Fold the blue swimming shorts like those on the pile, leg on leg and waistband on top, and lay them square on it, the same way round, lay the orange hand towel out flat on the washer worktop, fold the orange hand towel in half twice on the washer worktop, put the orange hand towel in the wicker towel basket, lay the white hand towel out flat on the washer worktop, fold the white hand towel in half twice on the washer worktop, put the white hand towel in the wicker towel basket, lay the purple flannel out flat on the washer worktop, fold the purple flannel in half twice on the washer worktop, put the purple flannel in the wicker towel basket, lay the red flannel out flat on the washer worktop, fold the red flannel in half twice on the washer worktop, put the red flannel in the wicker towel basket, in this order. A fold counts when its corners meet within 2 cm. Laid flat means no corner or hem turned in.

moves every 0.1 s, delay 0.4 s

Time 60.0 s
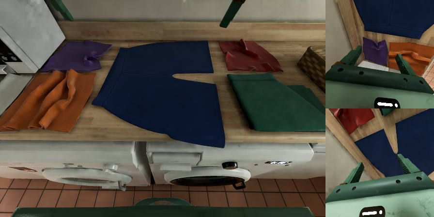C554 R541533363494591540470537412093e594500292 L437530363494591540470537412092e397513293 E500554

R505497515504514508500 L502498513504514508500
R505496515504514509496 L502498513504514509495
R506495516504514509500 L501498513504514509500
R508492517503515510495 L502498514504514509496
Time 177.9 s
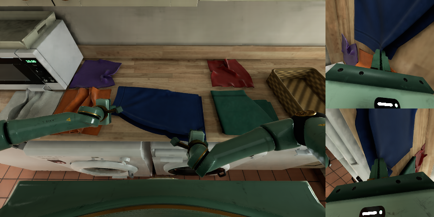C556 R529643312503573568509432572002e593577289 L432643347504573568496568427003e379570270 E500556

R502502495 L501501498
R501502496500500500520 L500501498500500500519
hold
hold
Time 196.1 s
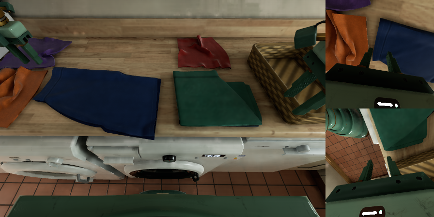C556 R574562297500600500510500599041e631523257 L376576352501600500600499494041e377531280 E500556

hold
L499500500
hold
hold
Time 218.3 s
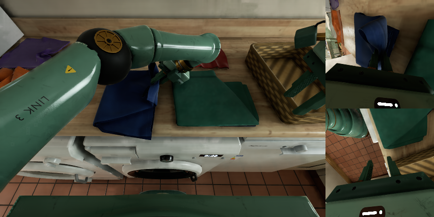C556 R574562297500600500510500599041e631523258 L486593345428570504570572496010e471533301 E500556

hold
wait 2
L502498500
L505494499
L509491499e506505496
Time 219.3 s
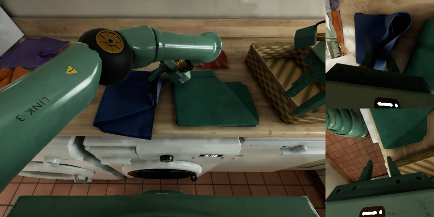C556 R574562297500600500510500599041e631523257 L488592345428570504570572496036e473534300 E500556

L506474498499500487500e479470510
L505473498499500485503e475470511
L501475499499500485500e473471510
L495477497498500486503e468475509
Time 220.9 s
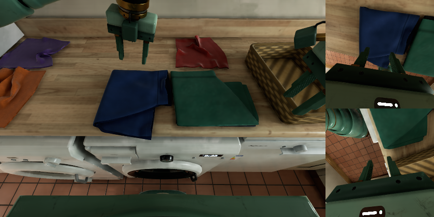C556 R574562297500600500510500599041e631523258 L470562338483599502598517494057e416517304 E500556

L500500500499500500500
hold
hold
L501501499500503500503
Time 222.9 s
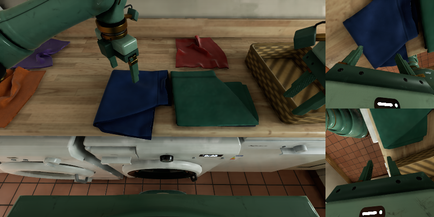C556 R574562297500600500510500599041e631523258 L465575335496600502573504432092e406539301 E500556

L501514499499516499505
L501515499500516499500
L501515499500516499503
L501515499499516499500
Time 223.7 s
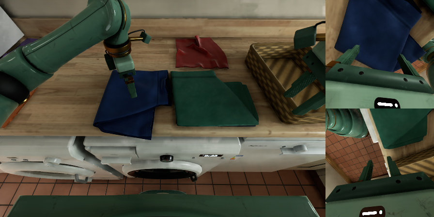C556 R574562297500600500510500599041e631523258 L466587335500600500533501406110e407555299 E500556

L500514500500512500500e500509496
L500511499500509500500e501509496
L500507499501506500500
L500503499501503500500
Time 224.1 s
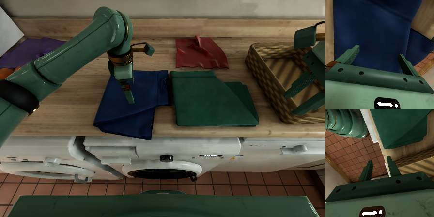C556 R574562297500600500510500599041e631523258 L466595335500600500510500400110e408561297 E500556

L500500500
L500500500
hold
hold
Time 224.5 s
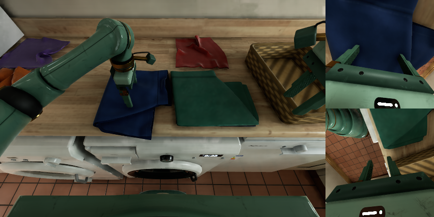C556 R574562297500600500510500599041e631523258 L466599335500600500498500400110e408564296 E500556

L500500500
L500501500
L500502499
L500502499
L500502499
L500502500
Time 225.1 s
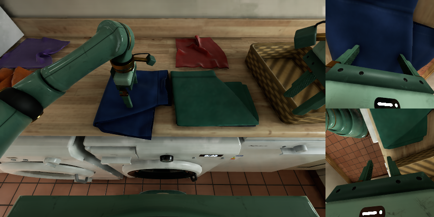C556 R574562297500600500510500599041e631523258 L466599335500600500498500400110e409564296 E500556

L500502500
L500502499
L500503499
hold
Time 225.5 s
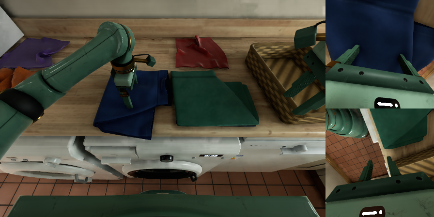C556 R574562297500600500510500599041e631523258 L466600335500600500498500400110e409565295 E500556

hold
hold
L497501500500499500500
L493501500500497500500
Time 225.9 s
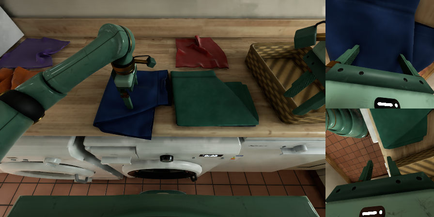C556 R574562297500600500510500599041e631523258 L466601335500600500498500400110e409566295 E500556

L487501499500495500500
L482502499500494500500
L480502500499493501500
L480501500499492501500
L481501500500493500500
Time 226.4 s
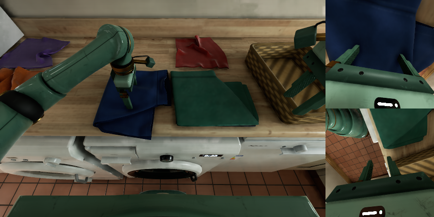C556 R574562297500600500510500599041e631523258 L464601335501600500501500400110e406565294 E500556

L482502500500494500500
L485502500500495501500
L489502500500496501500
L493502500500497501500
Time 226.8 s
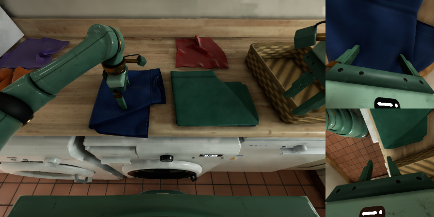C556 R574562297500600500510500599041e631523258 L457601335500600500511500401110e400564292 E500556

hold
hold
hold
L497502500500498500500
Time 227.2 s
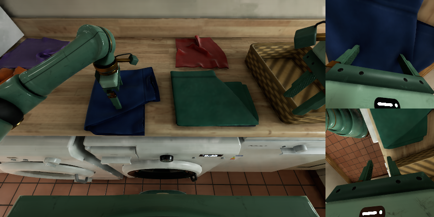C556 R574562297500600500510500599041e631523258 L452602335500600500517500401110e398564290 E500556

L496502500500494500500
L495501500500490501500
L495501499499486501500
L496502499499484500500
L496502499500483500500
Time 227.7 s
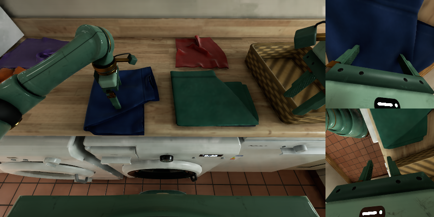C556 R574562297500600500510500599041e631523258 L451602335501600500520500402110e397564290 E500556

L496502498500484500500
L497502497500484500500
L497502496500483501500
L497502496499483501500
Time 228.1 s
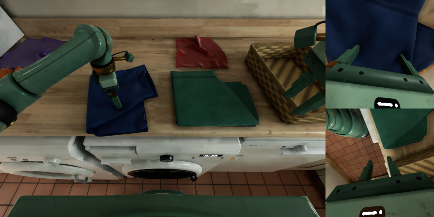C556 R574562297500600500510500599041e631523258 L450602335500600500536499407110e396562290 E500556

L498502496499483500500
L499502496500483500500
L499502495500483500500
L499502493500483500500
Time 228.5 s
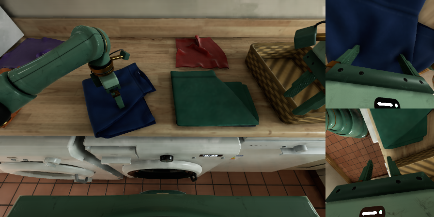C556 R574562297500600500510500599041e631523258 L449602333500600500559500419110e393559289 E500556

L500502492500483500500
L501502491499484500500
L501502491499484500500
L502502490500483500500
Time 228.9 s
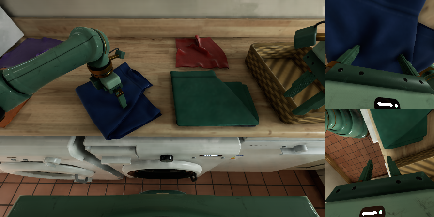C556 R574562297500600500510500599041e631523258 L449602332500600500576500435110e392558289 E500556

L502502490500483500500
L502502489499483500500
L503502489499484500500
L503501488499484500500
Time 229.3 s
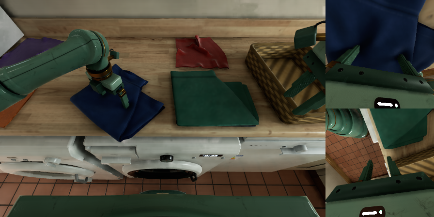C556 R574562297500600500510500599041e631523258 L449602328500600500589500454110e390556288 E500556

L504502487499483500500
L505502486500483500500
L505502487500485500500
L505502488499487500500
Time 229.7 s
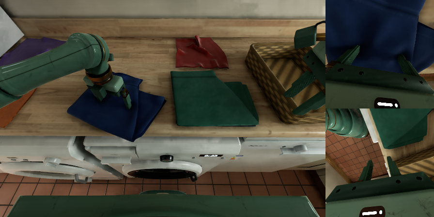C556 R574562297500600500510500599041e631523258 L450602324500600500597500476110e389554288 E500556

L504502489499489500500
L503502491499492500500
L502501494499495500500
hold
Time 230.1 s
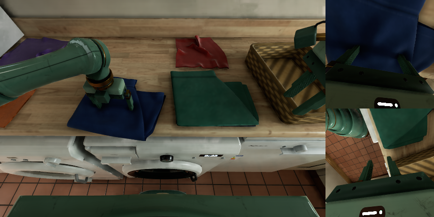C556 R574562297500600500510500599041e631523258 L452602319500600500600500499110e388552288 E500556

L501502498500499500500
hold
hold
hold
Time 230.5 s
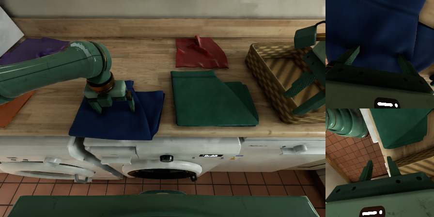C556 R574562297500600500510500599041e631523258 L454602317500600500600500509110e388551288 E500556

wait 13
L500502497
L500501495499499500500
L500501492499498500500
L500502490500498500500
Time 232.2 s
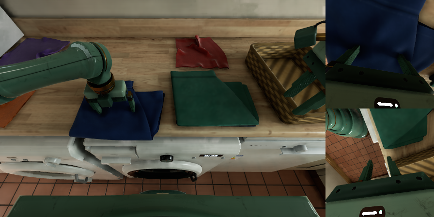C556 R574562297500600500510500599041e631523258 L454602317500600500600500509110e388551288 E500556

L500502490500498500500
L500501490499498500500
L499501492
L499502494499499500500
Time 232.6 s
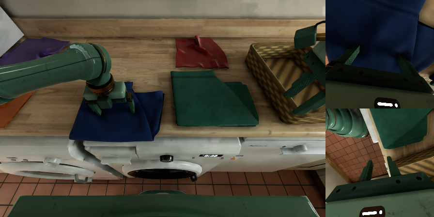C556 R574562297500600500510500599041e631523258 L454602314500600500599500511110e387551287 E500556

hold
L500501497
hold
hold
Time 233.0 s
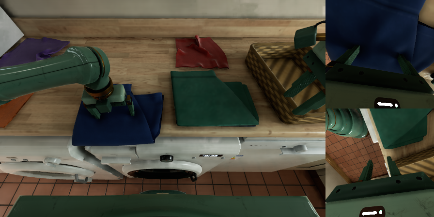C556 R574562297500600500510500599041e631523258 L454602312500600500599500513110e386551287 E500556

hold
hold
hold
R500496499e500498500 L500498499e499493499
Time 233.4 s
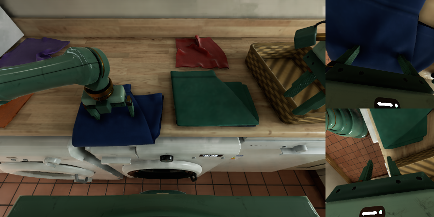C556 R574562297500600500510500599041e631523258 L454602311500600499599500513110e386551287 E500556

R500490499e500493499 L500492499500499500500e498481499
R500484499e499486499 L499485499e499472498
R499479499e499482498 L499479499501500500500e499468497
R499474499e498479498 L500474499e500465497
R500472499e498478498 L500472499e501465497
R500474499e499477498 L500473500e501467497
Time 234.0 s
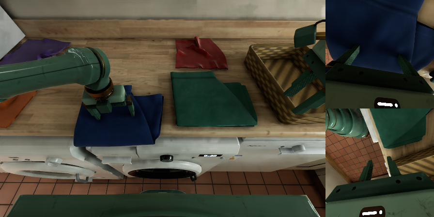C556 R574561298500600500510500599041e631524259 L454602312500600500599500514110e386547288 E500556

R500478499e499479498 L500476500e501471497
R500481500e499481498 L500480499e501475497
R500482500501500500500e499482498 L500482500e501477497
R500480500e499481498 L500481500e501476497
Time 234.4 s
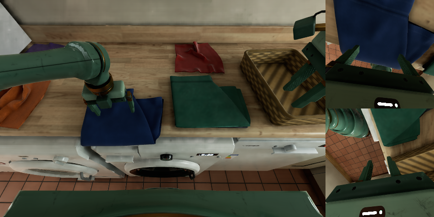C556 R574560301500600500510500599041e630524262 L454600315500600500599500513110e386542290 E500556

R500478499e499479498 L500479499e501475497
R500480499e499479499 L500480499e501476497
R500480500e499479499 L500479500e501475497
R500478500e499478499 L500477500e501473497
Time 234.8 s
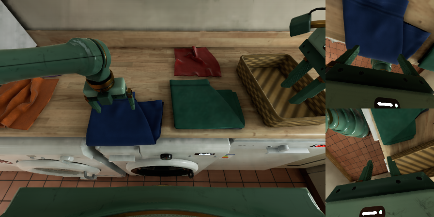C556 R574560304500600501510499599041e630525263 L454600318500600500599500513110e387541291 E500556

R500478500e499477499 L500477500e501473498
R500480500e499480500 L500481499e501476498
R500480500e499480500 L500481500e501476498
R500480500499500500500e499479500 L500479500499500500500e502474498
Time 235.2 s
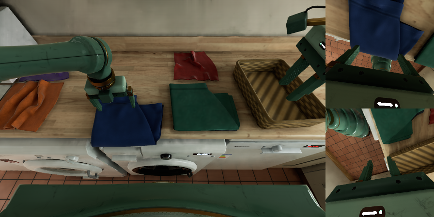C556 R574560306500600501510499599041e629524265 L454600320500600500599500513110e387538292 E500556

R500482499e499479499 L500482500e502475498
R500487500e500484499 L500487499e501480499
R500494500 Le500489499
L500498500
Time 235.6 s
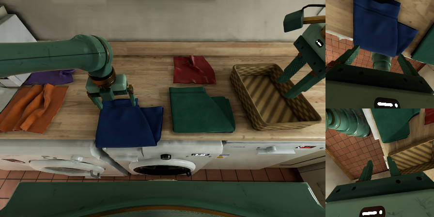C556 R574561308500600500510500599041e629525267 L454601322500600500599500513110e388537294 E500556

hold
hold
hold
hold
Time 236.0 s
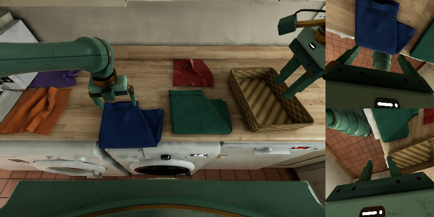C556 R574563309500600500510500599041e629525267 L454603323500600499599500513110e389536294 E500556

B496504500
B489510500
B482515500
B477521501
R498498497 B472526501
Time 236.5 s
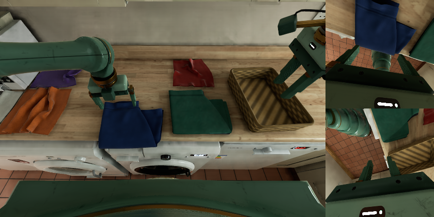C556 R574563309500600500510500599041e628525267 L454603323500600499599500513110e388536294 E500556

B467529501
B465531501
B464532500
B465531500
